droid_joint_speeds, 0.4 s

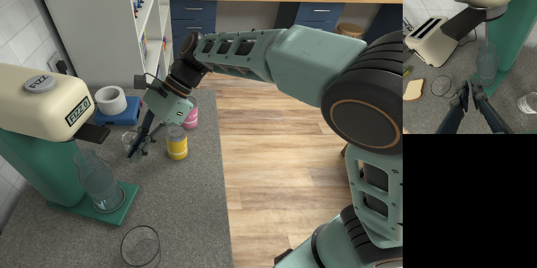R joints -59 25 -54 99 66 77 68, 456 334 244, -7 68 -73, 99 11 1, 8. Torso joints 436. Camera 90 384 693, 56 -37 -74, -53 -85 2

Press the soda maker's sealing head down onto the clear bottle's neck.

[-0.15, -0.36, -0.08, -0.32, -0.38, 0.20, 0.55, 1.00, 0.000]
